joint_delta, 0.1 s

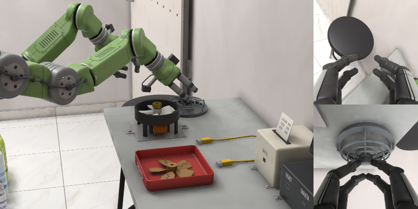R joints -36 47 8 50 -2 -78 -34, 737 154 54, 71 4 -71, -6 100 0, 18, tips 18 -17 146, 18 18 146, -18 7 144, -18 -7 144. L joints 12 -22 72 79 146 104 -76, 587 313 101, 64 16 -75, 69 -55 47, 37, tips 18 26 147, 18 -27 147, -18 -26 147, -18 26 146. Torso joints 645. Base. Camera 211 -1291 609, 26 90 -36, 96 -28 0

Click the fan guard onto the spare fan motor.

R500500500500500500500484t500533481i500455470m500466474r500534474 L500500500500500500500501i500500500m500501500r500500500 B500500500
